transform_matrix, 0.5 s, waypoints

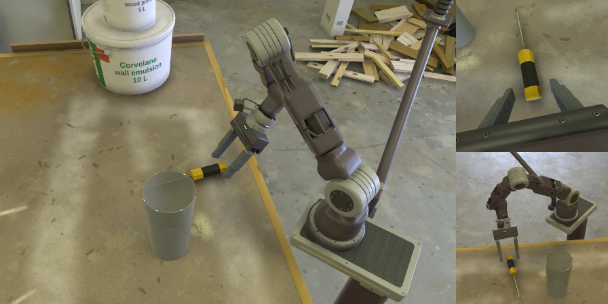R 445 -79 31, 33 47 -82, 81 -58 0, 67. Camera 100 615 878, 30 -63 -72, -86 -51 9
matrix: 0.479 0.812 0.334 0.445 0.663 -0.584 0.468 -0.079 0.575 -0.002 -0.818 0.031; gripper: 0.067

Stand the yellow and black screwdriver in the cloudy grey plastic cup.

matrix: 0.475 0.814 0.333 0.447 0.666 -0.580 0.468 -0.078 0.575 -0.001 -0.818 0.020
